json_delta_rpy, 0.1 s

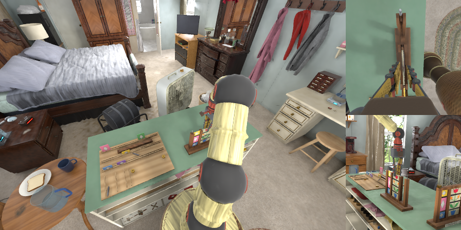R 377 -466 218, 1 0 -100, -97 26 -1, 19. Base. Camera 40 134 954, 56 -45 -69, -63 -78 0

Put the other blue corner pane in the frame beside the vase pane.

{"arm": {"grip": 0.18}}
